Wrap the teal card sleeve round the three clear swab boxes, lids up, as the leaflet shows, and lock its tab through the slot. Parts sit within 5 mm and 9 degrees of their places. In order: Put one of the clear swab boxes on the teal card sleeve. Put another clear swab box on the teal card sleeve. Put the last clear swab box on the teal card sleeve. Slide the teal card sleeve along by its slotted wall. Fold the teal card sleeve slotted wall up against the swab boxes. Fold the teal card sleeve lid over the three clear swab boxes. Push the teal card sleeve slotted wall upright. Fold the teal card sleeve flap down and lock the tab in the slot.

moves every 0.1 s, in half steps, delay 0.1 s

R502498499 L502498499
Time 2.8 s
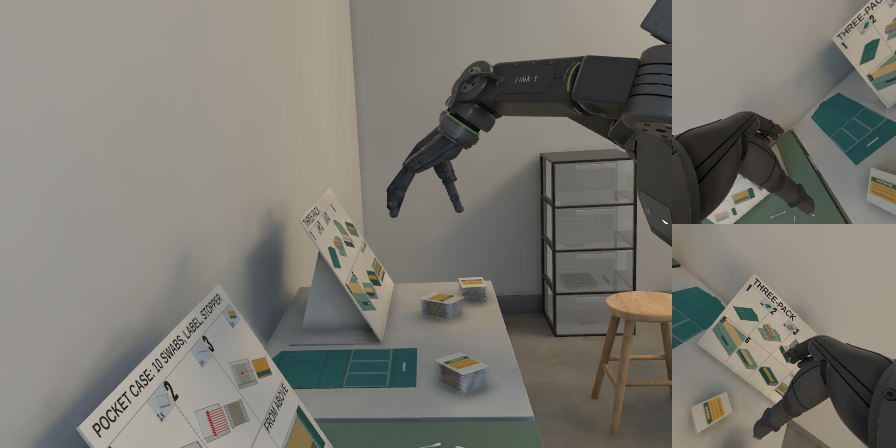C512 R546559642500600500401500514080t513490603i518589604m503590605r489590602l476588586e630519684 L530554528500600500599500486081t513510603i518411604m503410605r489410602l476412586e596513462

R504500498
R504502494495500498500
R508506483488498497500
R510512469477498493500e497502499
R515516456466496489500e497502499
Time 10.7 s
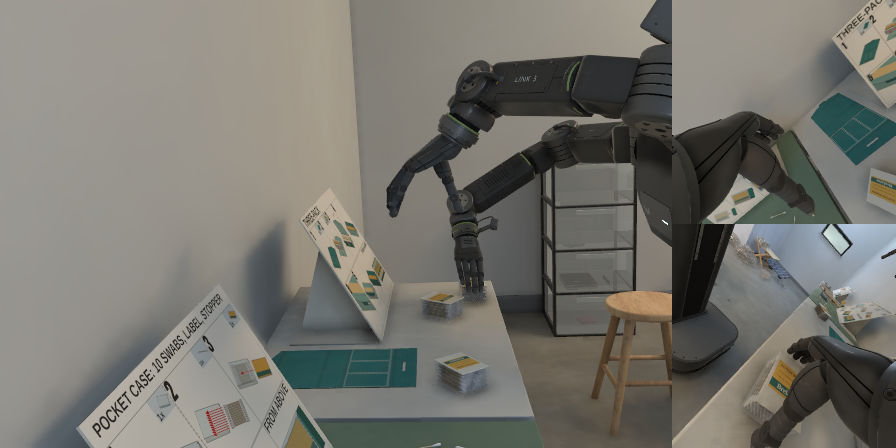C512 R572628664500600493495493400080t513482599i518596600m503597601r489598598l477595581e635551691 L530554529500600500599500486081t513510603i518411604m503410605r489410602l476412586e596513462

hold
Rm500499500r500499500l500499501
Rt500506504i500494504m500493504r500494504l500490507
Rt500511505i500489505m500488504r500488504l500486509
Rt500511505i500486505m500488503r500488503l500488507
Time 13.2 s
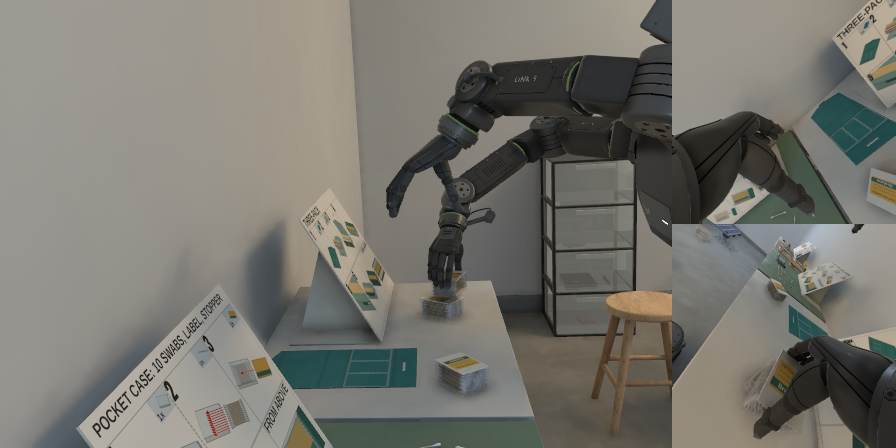C512 R551616634498600495447495415080t513490603i518585605m503584605r490584602l477582589e621540684 L530554529500600500599500486081t513510603i518411604m503410605r489410602l476412586e596513462

R419488375497558504500e380424400
R430490385499550503500e398446404
R436490397499546503500e425500429
R429490392499550503500e432540435
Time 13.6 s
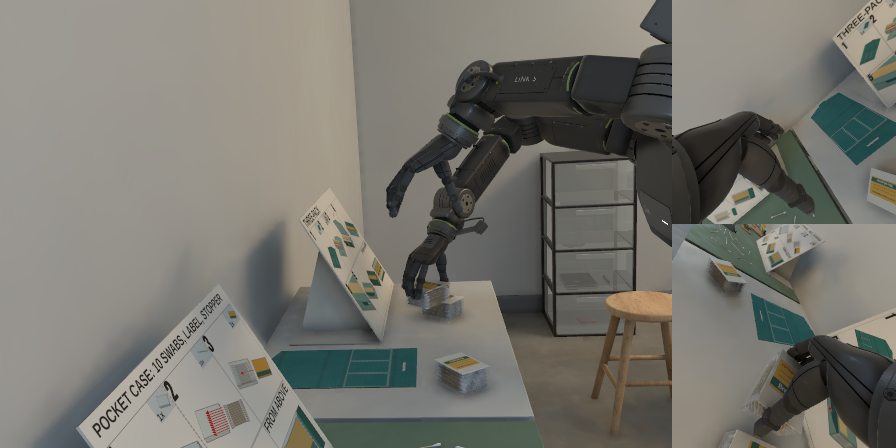C512 R538615613496600496423495437080t513490603i518585605m503584605r490584602l477582589e604532670 L530554528500600500599500486081t513510603i518411604m503410605r489410602l476412586e596513462

R418490382498558505500e423558417
R407488367498566505500e412554384
R402490358500568504500e412544356
R401488354500568504500e417542329
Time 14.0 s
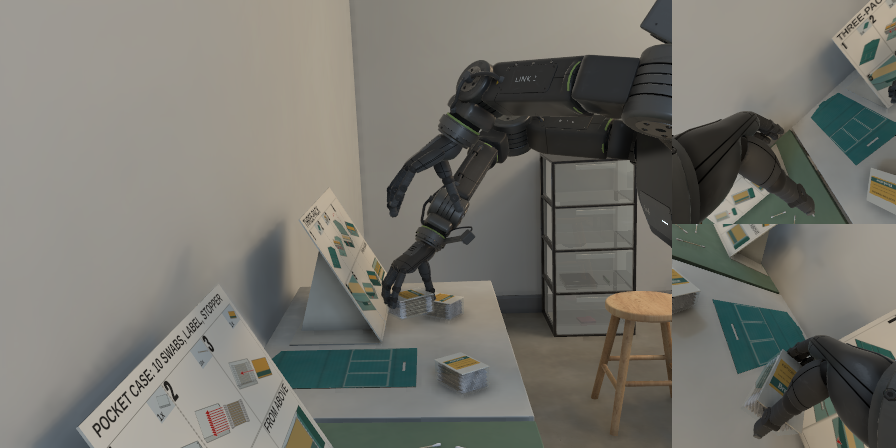C512 R525614594495600497407494464080t513490603i518585605m503584605r490584602l477582589e591540653 L530554529500600500599500486081t513510603i518411604m503410605r489410602l476412586e596513462

R404490357500568504500e433540310 Le498500501
R420490372500560504500e454538316
R435492396499550503500e477540338
R461494430499534503500e490536385
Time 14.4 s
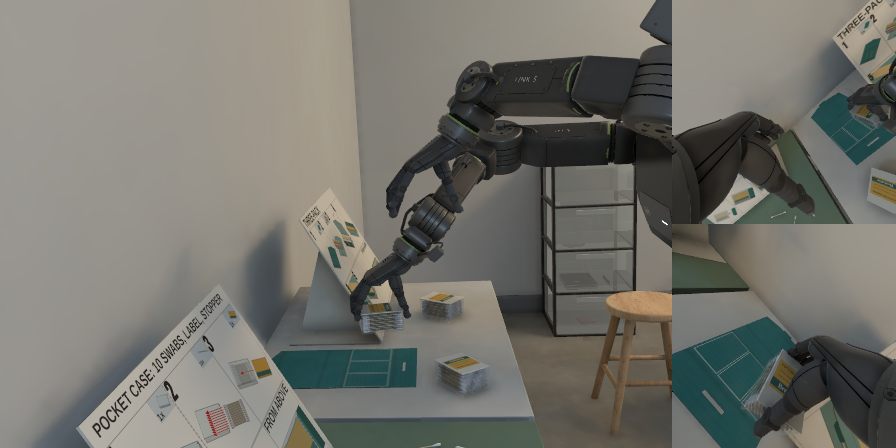C512 R509612572494600500400494500080t513490603i518585605m503584605r490584602l477582589e582546624 L530554528500600500599500486081t513510603i518411604m503410605r489410602l476412586e596513462

R481496465e496528435
L504500505
Rt499516503i500489502m501494501r499497501
hold
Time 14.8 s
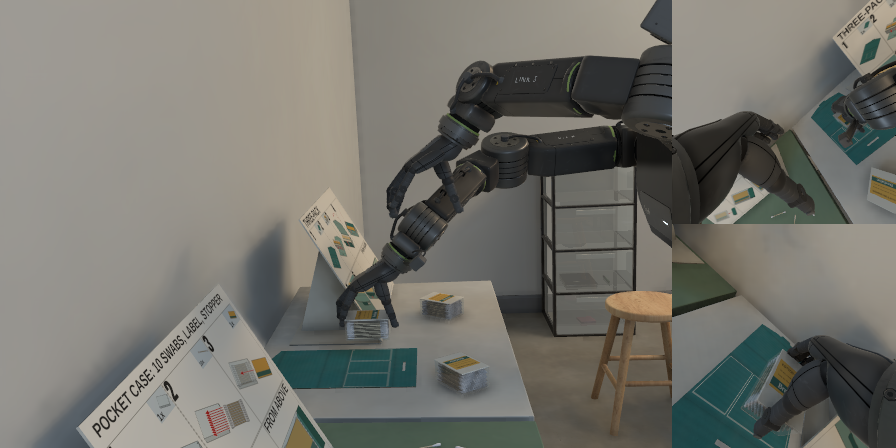C512 R505612565493600500401493511080t513490603i518585605m503584605r490584602l477582589e582549617 L530554528500600500599500486081t513510603i518411604m503410605r489410602l476412586e596513462

hold
hold
hold
hold
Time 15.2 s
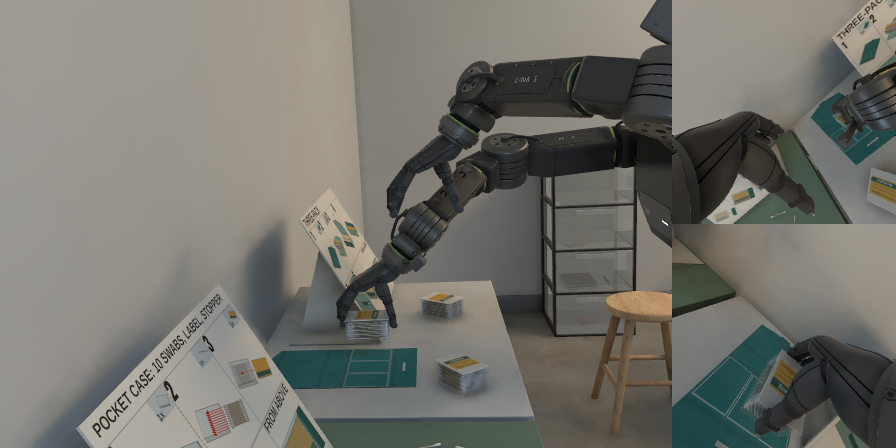C512 R505612565493600500401493511079t512492604i518584605m504583606r489584602l477582589e582549617 L530554528500600500599500486081t513510603i518411604m503410605r489410602l476412586e596513462

hold
hold
hold
R504498505
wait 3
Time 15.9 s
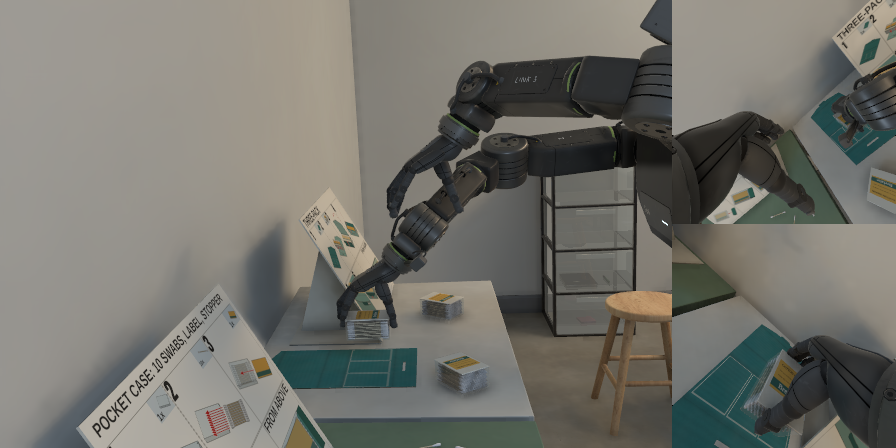C512 R505612565493600500401493511079t512492604i518584605m504583606r489584602l477582589e581549617 L530554528500600500599500486081t513510603i518411604m503410605r489410602l476412586e596513462

hold
R500520504t500513503i499489502m500494500r501498500l500498501
R498544510e505544496
R498560510e505562491
R499562507i500491501m500496500e508568489
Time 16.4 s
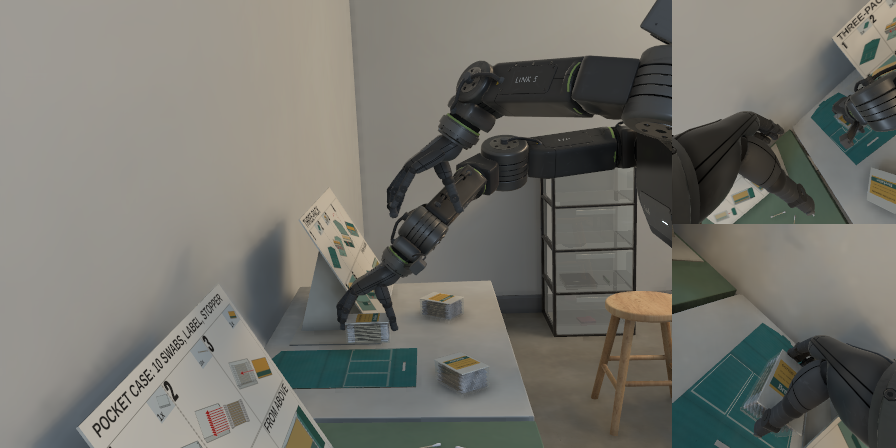C512 R505616566493600500401493511080t513490603i517584605m504583606r490583602l477581589e582553617 L530554528500600500599500486081t513510603i518411604m503410605r489410602l476412586e596513462

R500552504e507558486
R504542503e508546489
R504532503e506536489
R504524503e507530490
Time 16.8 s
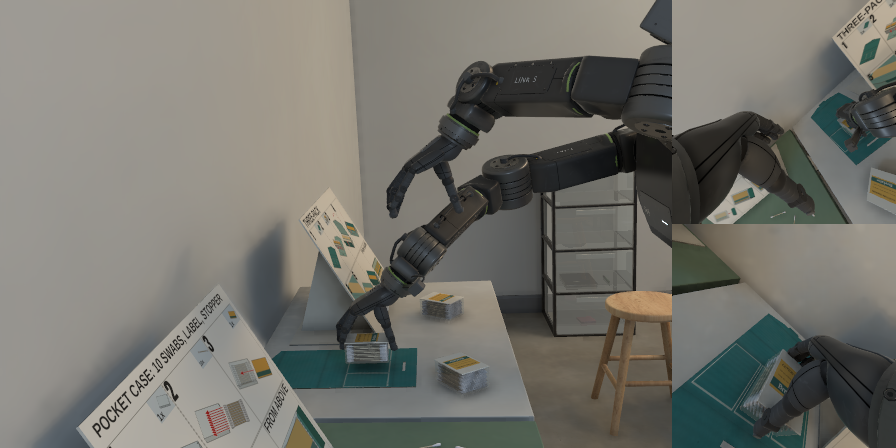C512 R504625567493600500401493511080t513490603i517584605m504583606r490584602l477581589e583562616 L530554528500600500599500486081t513510603i518411604m503410605r489410602l476412586e596513462

R504516503
hold
hold
hold
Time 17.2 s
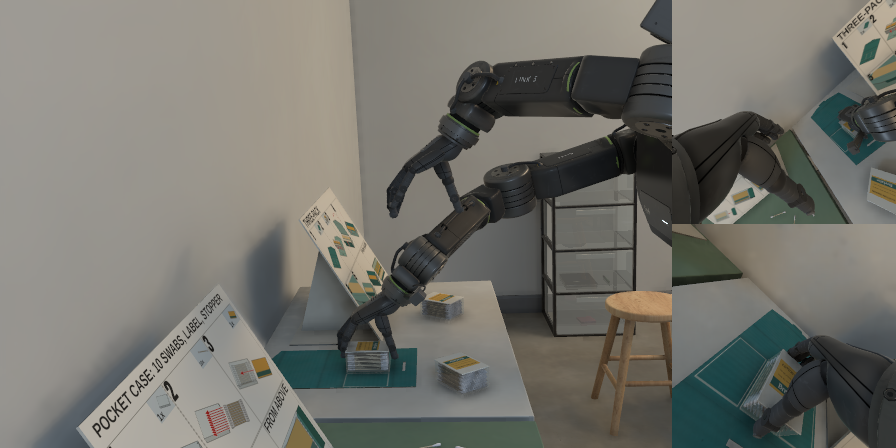C512 R504628567493600500401493511080t513490603i517584604m504583606r490584602l477581589e584564615 L530554528500600500599500486081t513510603i518411604m503410605r489410602l476412586e596513462

hold
Rt499507502i500495501m500497500r500499500
Rt499500500i500499500m500499500r500499500l500499500
Rt500499500i500501500m500501500r500501500l500501500
Rt500499499i500502500m500502500r500502500l500502499
R503500501t500498499i500502500m500503500r500503500
Rt500497498i500502500m500503500r500503500l500503499
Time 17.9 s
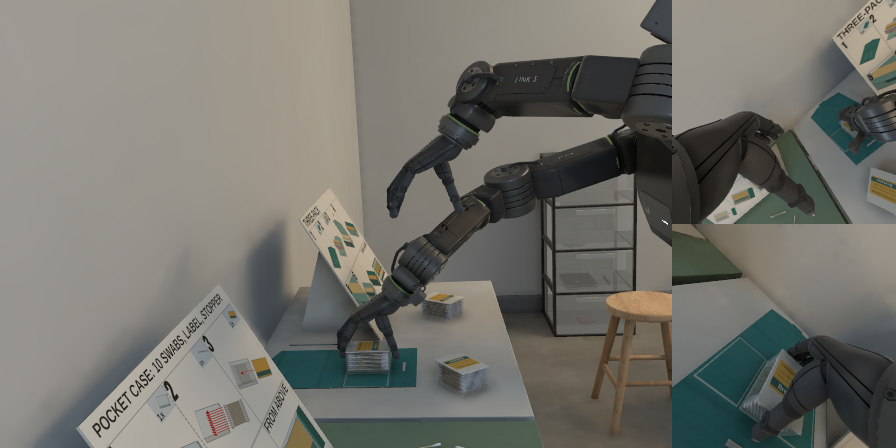C512 R504628567493600500401493511080t513487602i517587604m504585606r490586602l477582589e584564615 L530554528500600500599500486081t513510603i518411604m503410605r489410602l476412586e596513462

Rt500495497i500508497m500508497r500509498l499509495
Rt500497498m500508497l500509494
Rt500499500i500505498l500505497
Rt500501501r500502499l500503498
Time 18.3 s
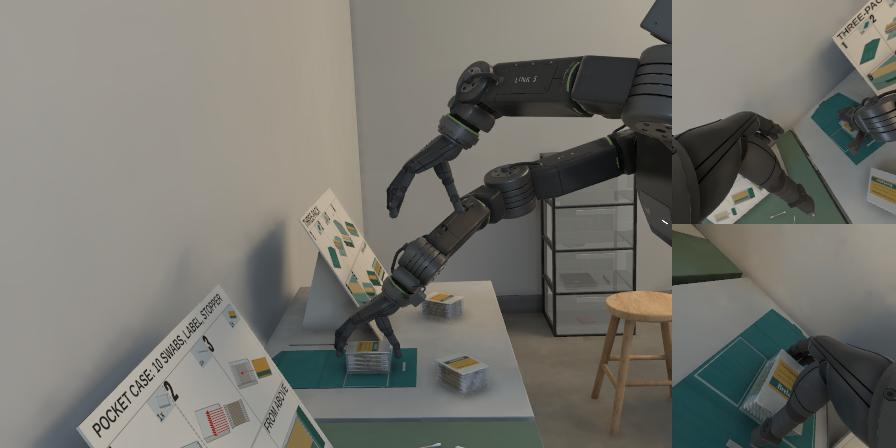C512 R504628567493600500401493511080t513483600i518594602m504594603r490594600l477589585e584564615 L530554528500600500599500486081t513510603i518411604m503410605r489410602l476412586e596513462

Rl499503498
Ri500499500
hold
hold
R503480501
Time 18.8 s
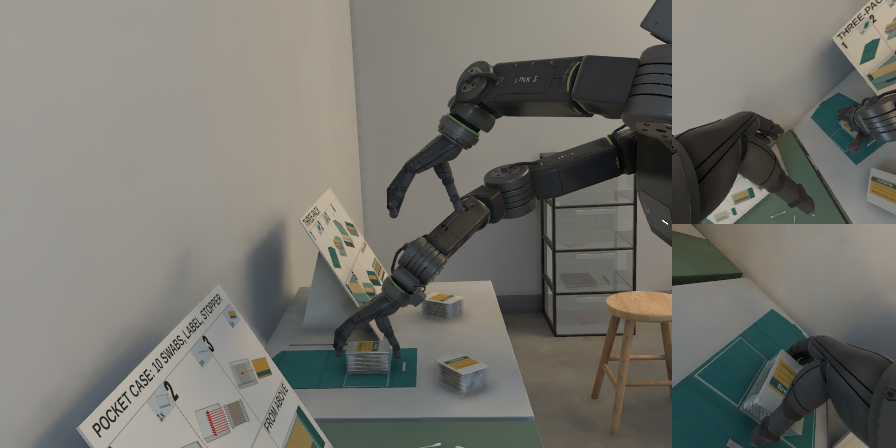C512 R504628567493600500401493511080t513484601i518593602m504594603r490595600l477592583e584564615 L530554528500600500599500486081t513510603i518411604m503410605r489410602l476412586e596513462

R504452500e498492514
R514432496500484500500e496494535
R532434487501458497500e500496557
R545450479502434495500e505494566
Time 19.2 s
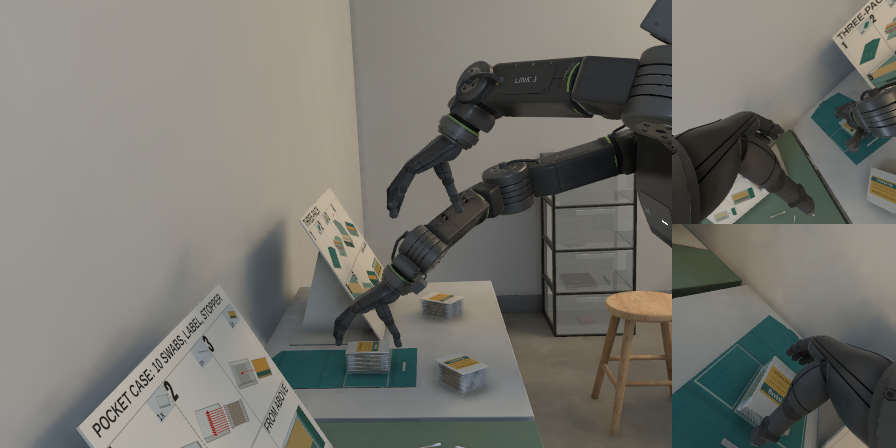C512 R506619566493600500400493503080t513484601i518593601m504594603r490595600l477592583e583563620 L530554528500600500599500486081t513510603i518411604m503410605r489410602l476412586e596513462

R556470474502420495500e506494564
R559484470502412495500e503494549
R560490467502410495500e505494539
R560492467502410495500
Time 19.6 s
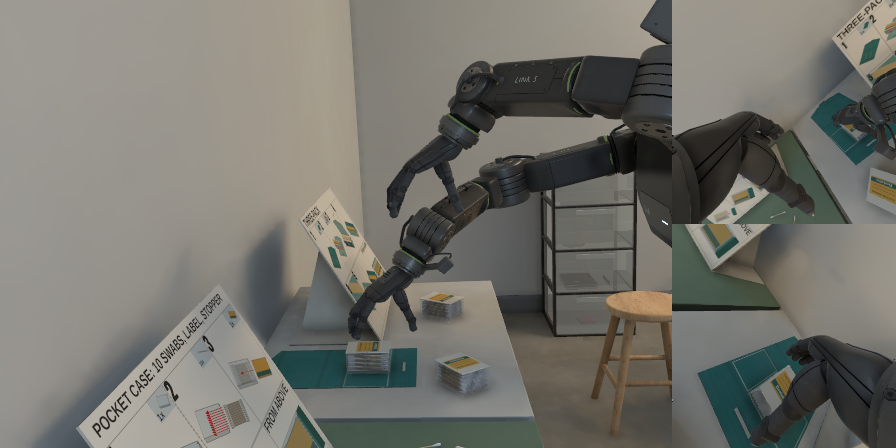C512 R515616561497600500410497458080t513484601i518593601m504594603r490595600l476592583e584561630 L530554528500600500599500486081t513510603i518411604m503410605r489410602l476412586e596513462

R560492467502410495500
R562492467502410495500
R560494467502408495500
R560494467503408496500
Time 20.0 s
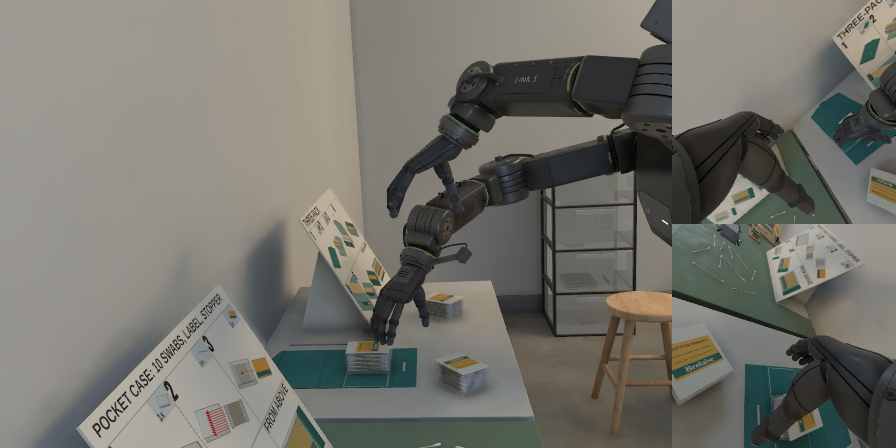C512 R525615555499600501442500419080t513484601i518593601m504594603r490595600l476592583e585562632 L530554528500600500599500486081t513510603i518411604m503410605r489410602l476412586e596513462

R562494467505408496500
R563494466505410497500
R563492466505410497500e495504452
R562494467504410498500e492494444
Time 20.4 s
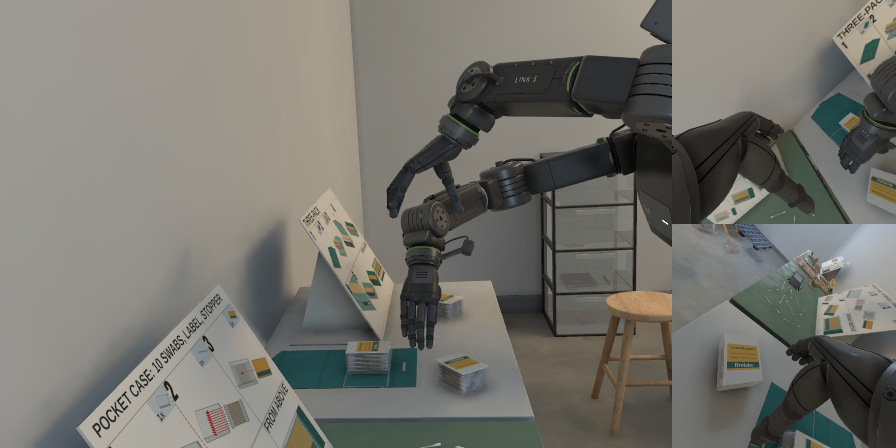C512 R534614550500600504489504401080t513484601i518593601m504594603r490595600l476592583e584564627 L530554528500600500599500486081t513510603i518411604m503410605r489410602l476412586e596513462

R562494467504410498500e493488437
R556494469504418500500e493482437
R548494475504432500500e493476443
R534496482504452500500e497480455
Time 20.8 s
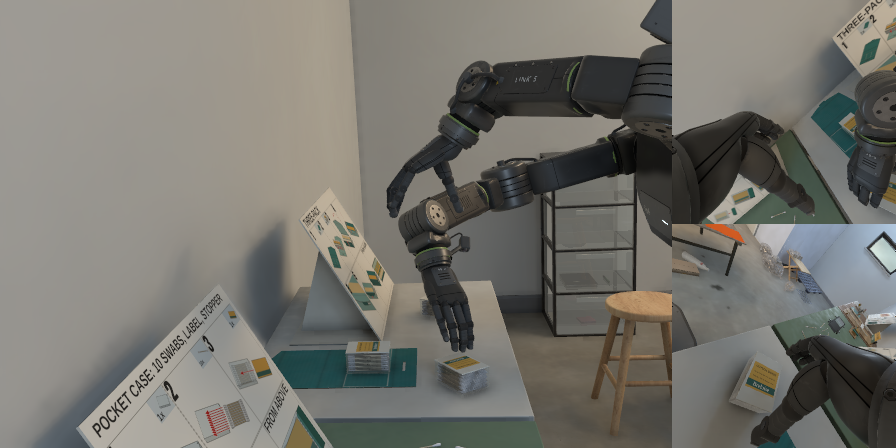C512 R543613545497600506536506407080t513484601i518593601m504594603r490595600l476592583e583561618 L530554528500600500599500486081t513510603i518411604m503410605r489410602l476412586e596513462

R521498492502474499500e496484473
R510498498e500496487
Re499498494
hold
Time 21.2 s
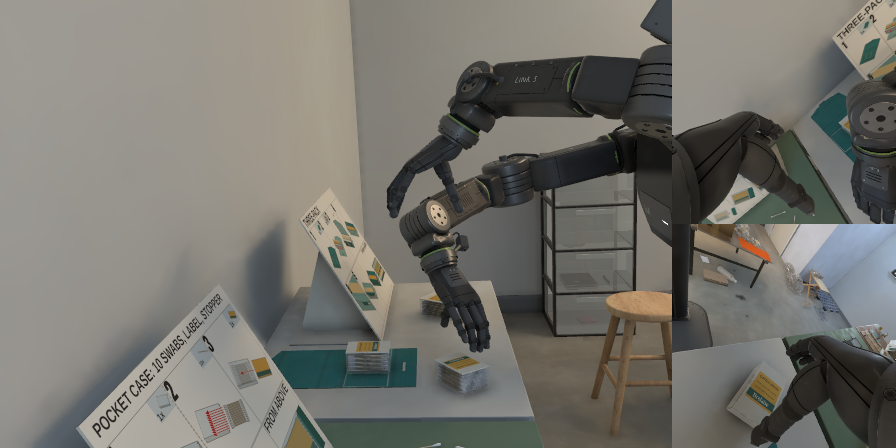C512 R545613544497600506546507412080t513484601i518593601m504594603r490595600l476592583e583559615 L530554528500600500599500486081t513510603i518411604m503410605r489410602l476412586e596513462

hold
hold
hold
R504522503
R504546503
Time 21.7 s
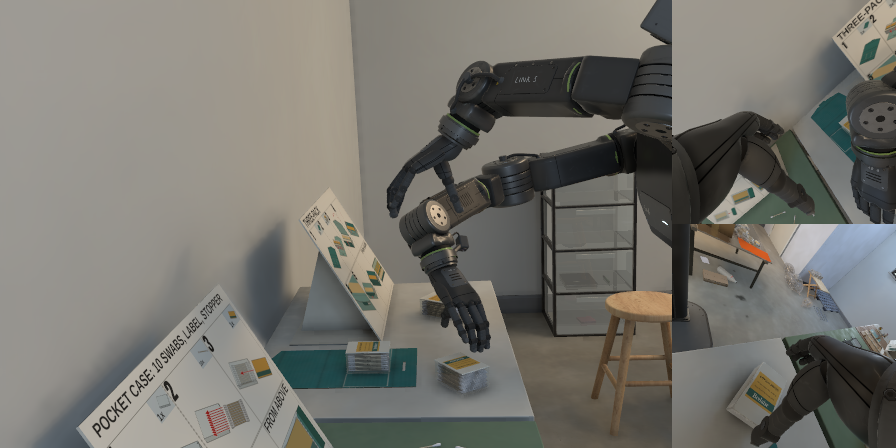C512 R545613544497600506546507412080t513484601i518593601m504594603r490595600l476592583e583560615 L530554528500600500599500486081t513510603i518411604m503410605r489410602l476412586e596513462

R504566503
R504568503
R504562503
R504548503
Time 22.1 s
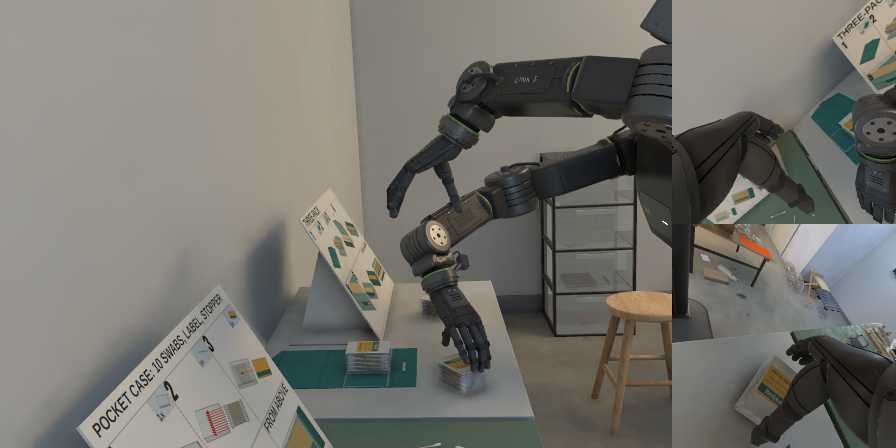C512 R546625544497600506546507412080t513484601i518593601m504594603r490595600l476592583e584566613 L530554528500600500599500486081t513510603i518411604m503410605r489410602l476412586e596513462

R504530503
hold
hold
R503498501
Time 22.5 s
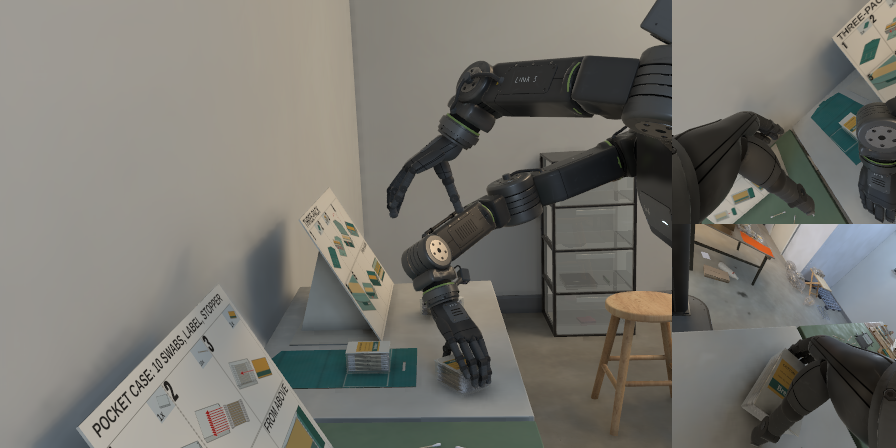C512 R546628544497600506546507412080t513484601i518593601m504594603r490595600l476592583e585568612 L530554528500600500599500486081t513510603i518411604m503410605r489410602l476412586e596513462

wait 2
Rt500507503i500496503m500495503r500493502l500493505
Rt500512504i500491504m500489503r500488502l500488507
Rt500513503i500488503m500488502r500488502
Rt500505501m500489500l500496502
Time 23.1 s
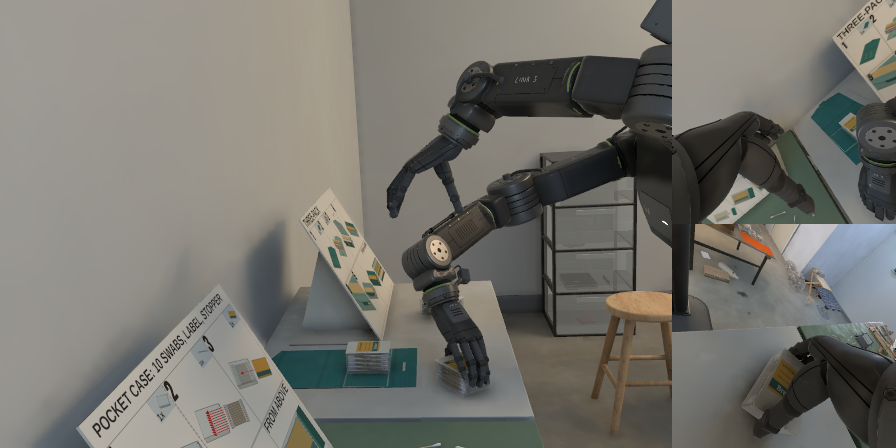C512 R546628544497600506546507412080t513492604i517587605m504585605r490584602l476583588e585568612 L530554528500600500599500486081t513510603i518411604m503410605r489410602l476412586e596513462

Ri500502499m500502500r499500500l500501499
Rt499509502i500503500m500503500r500501500
Rt499515503i500500501m500501501
Rt499512503i500495502m500498501r500499500
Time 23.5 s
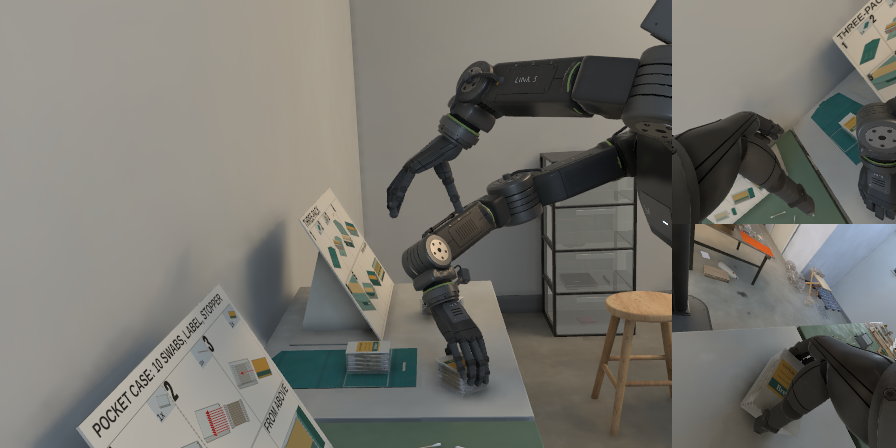C512 R546628544497600506546507412080t514494604i517588604m504586605r490584602l476583588e585568612 L530554528500600500599500486081t513510603i518411604m503410605r489410602l476412586e596513462

Rt499517503i500487503m500491500r500497501l500497501
Ri500486503
Ri500488503m500494500
Ri500491502m500495500r500499500l501498501
Rt498520503i500492502
hold
R504496503
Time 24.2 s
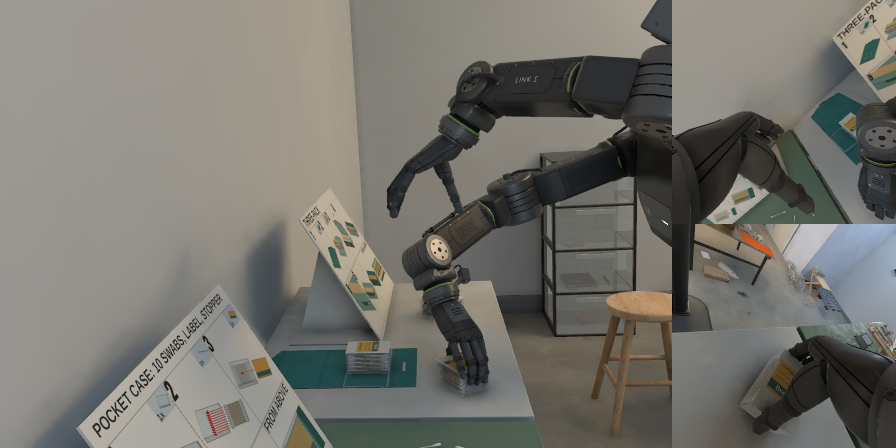C512 R546628544497600506546507412080t514492604i517586605m504583605r489583602l477582589e585568612 L530554528500600500599500486081t513510603i518411604m503410605r489410602l476412586e596513462

R502470504l500499500
R498440505500504500500
R484428518500528500500e488458541
R470438534500554500500
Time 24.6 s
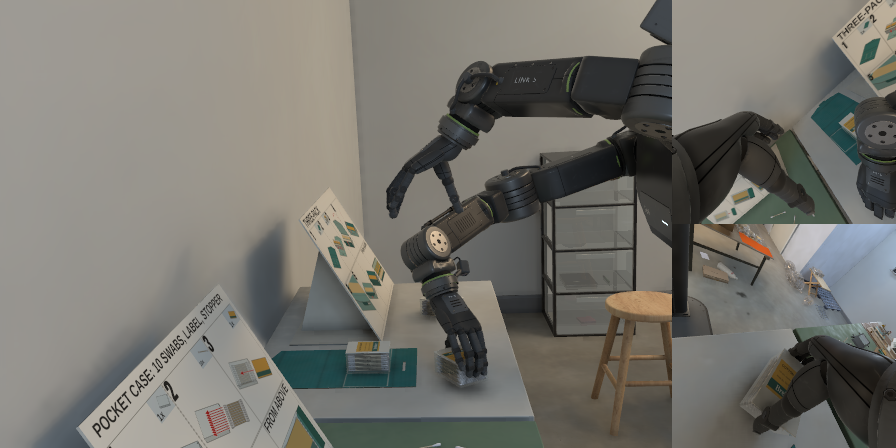C512 R545621545497600506543507410080t514492604i517586605m504583605r489583602l476582589e584564615 L530554528500600500599500486081t513510603i518411604m503410605r489410602l476412586e596513462

R456458547500576500500l500498501
R449474555500584500500
R447486556500588500500
R447490556498590501500t497519503l501499500e504470560
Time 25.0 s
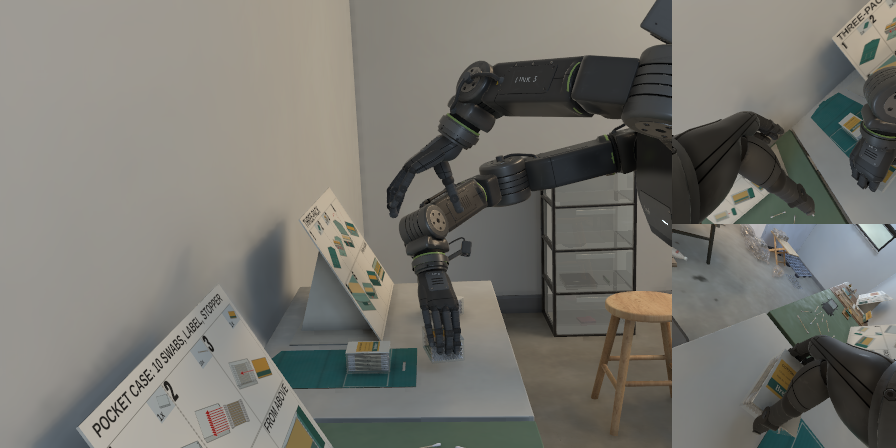C512 R537616553500600508499508400080t514492604i517586605m503583605r489583602l476582589e583559627 L530554528500600500599500486081t513510603i518411604m503410605r489410602l476412586e596513462

R447490556498590501500e504464551
R447488556498590501500e503460540
R447490556498588501500e502460528
R447490556498590501500
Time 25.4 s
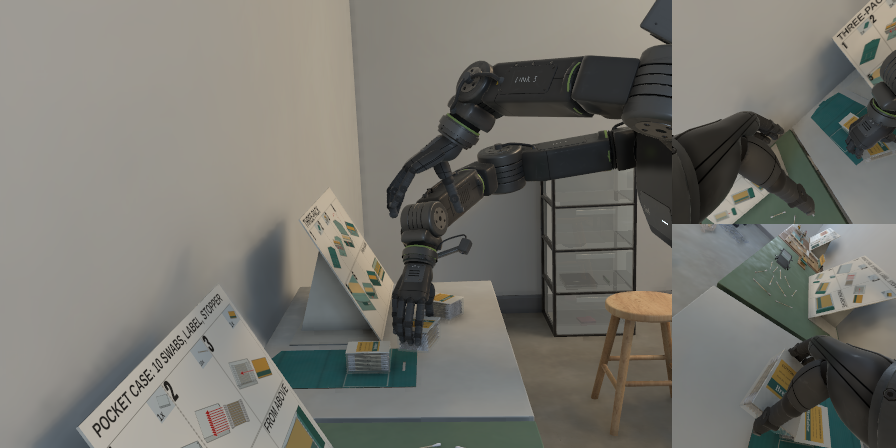C512 R527615561504600506450508414080t514492604i517586605m504583605r489583602l477582589e584553634 L530554528500600500599500486081t513510603i518411604m503410605r489410602l476412586e596513462

R447490556499590503500
R447490556501590502500
R447490556501590502500
R445490557501590502500
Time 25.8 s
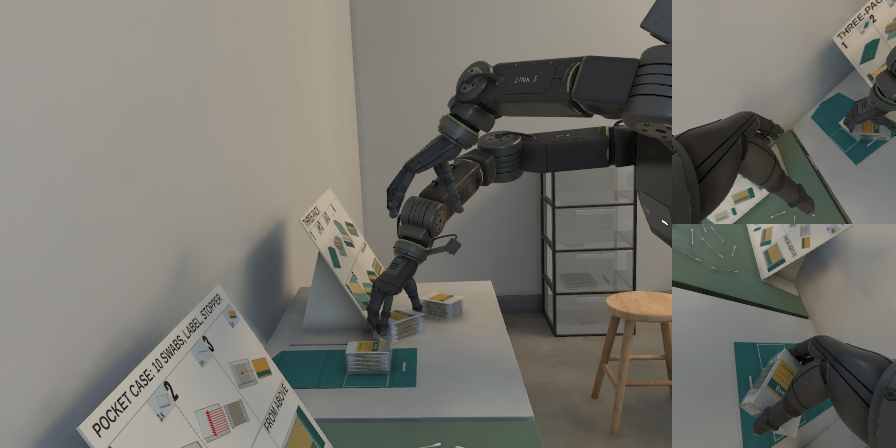C512 R518614571506600504414507449080t514492604i517586605m504583605r489583602l477582589e584548635 L530554528500600500599500486081t513510603i518411604m503410605r489410602l476412586e596513462

R447490556501590502500e492486468
R449490555501586502500
R456490547501574502500
R467492538501558502500
